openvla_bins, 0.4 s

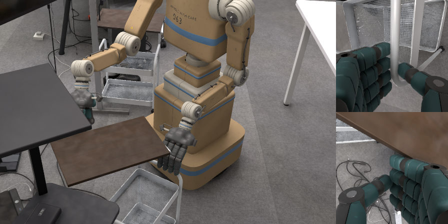R -372 82 1740, -5 100 6, -56 2 -83, 0, tips 0 -13 180, 43 6 183, 14 6 183, -14 6 183, -43 6 183. L 10 242 1829, -36 93 0, 34 13 93, 9, tips 0 24 180, 43 -12 184, 14 -12 184, -14 -12 184, -43 -12 184. Camera 1737, 5 -79 -61

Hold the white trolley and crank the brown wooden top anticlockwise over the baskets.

157 159 94 120 131 120 1 128 128 128 128 128 128 128 128 128 128 128 128 128 128 128 128 128 128 128 128 128 0 128 128 128 128 128 128 128 128 128 128 128 128 128 128 128
